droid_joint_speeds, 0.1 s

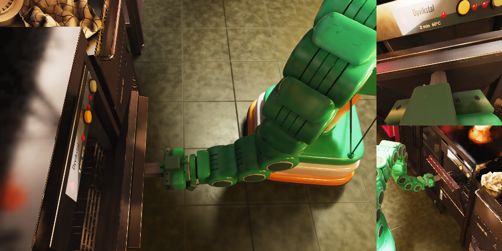R joints -56 26 1 26 48 -29 2, 655 454 700, 99 11 -10, 11 -99 -1, 0. Camera 511 702 1399, 3 -49 -87, -100 -9 1

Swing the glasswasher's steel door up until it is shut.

[0.19, 0.04, -0.02, -0.08, -0.14, 0.00, -0.17, 1.00]
